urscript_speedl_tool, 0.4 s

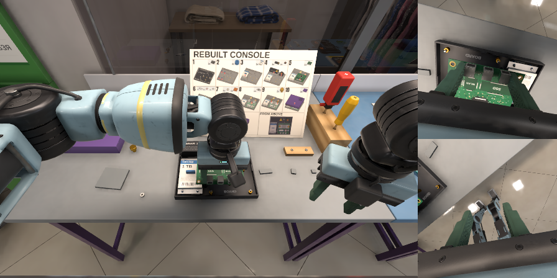R 239 350 159, 0 100 0, 91 0 -42, 52. L 31 435 258, 0 100 0, -100 0 0, 71. Base. Head 0 48. Camera 523, 0 74 68, 100 0 0

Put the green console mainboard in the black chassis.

speedl(in_tool([0.000, 0.000, 0.000, 0.00, 0.00, 0.00]), a=5) # right
rq_move(135) # right
speedl(in_tool([0.001, -0.069, 0.051, -0.01, 0.02, -0.02]), a=5) # left
rq_move(115) # left
set_base([0.000, 0.000, 0.000])
set_head([0.00, 0.00])
